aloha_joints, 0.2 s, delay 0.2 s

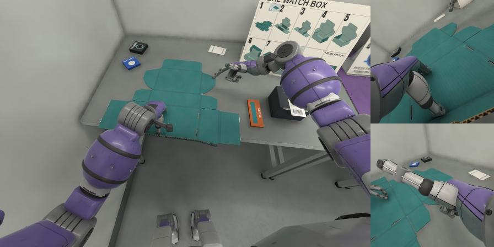R joints 48 37 -25 69 86 -70 -8, 519 -209 930, -30 55 -78, 92 37 -9, 41, tips 123 19 41, 29 110 121, 5 40 64, -10 37 59. L joints 21 15 -32 114 2 -76 24, 418 56 866, 2 -1 -100, -98 21 -2, 95, tips 16 5 124, 21 -104 125, 4 -107 126, -13 -107 121. Torso joints 511. Base. Head -6 60. Camera 102 -7 1389, 50 -5 -87, -10 -99 0
[0.360, 0.257, -0.552, 1.986, 0.032, -1.322, 0.427, 0.99, 0.016, 0.005, 0.124, 0.021, -0.104, 0.125, 0.004, -0.107, 0.126, -0.013, -0.107, 0.121, 0.846, 0.652, -0.428, 1.207, 1.499, -1.222, -0.146, 0.43, 0.123, 0.019, 0.041, 0.029, 0.110, 0.121, 0.005, 0.040, 0.064, -0.010, 0.037, 0.059, 0.511, 0.000, 0.000, 0.000, -0.101, 1.050]

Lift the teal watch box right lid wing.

[0.360, 0.257, -0.552, 1.982, 0.035, -1.324, 0.427, 1.00, 0.016, 0.008, 0.123, 0.021, -0.106, 0.125, 0.004, -0.106, 0.126, -0.012, -0.107, 0.121, 0.801, 0.646, -0.362, 1.163, 1.539, -1.155, -0.078, 0.43, 0.123, 0.019, 0.042, 0.029, 0.111, 0.121, 0.005, 0.040, 0.064, -0.010, 0.037, 0.059, 0.510, 0.000, 0.000, 0.000, -0.101, 1.050]
